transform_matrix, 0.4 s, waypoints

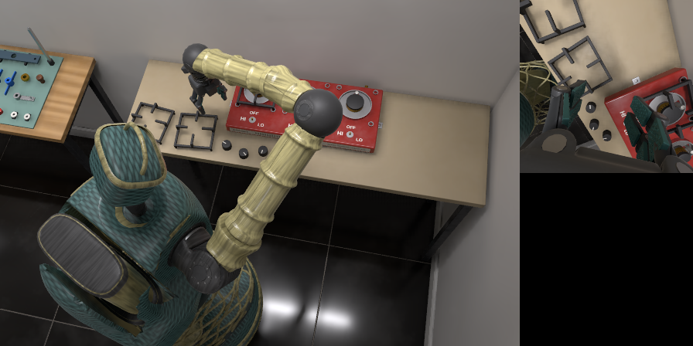R 491 176 982, 0 0 -100, 97 -25 0, 75. Base. Camera -60 -636 2482, 27 31 -91, 63 -77 -8
matrix: 0.249 0.969 0.003 0.491 0.969 -0.249 -0.003 0.176 -0.002 0.004 -1.000 0.982; gripper: 0.075
base: 0.000 0.000 0.000

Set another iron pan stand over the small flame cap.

matrix: 0.223 0.975 0.000 0.411 0.975 -0.223 0.004 0.204 0.004 0.000 -1.000 0.904
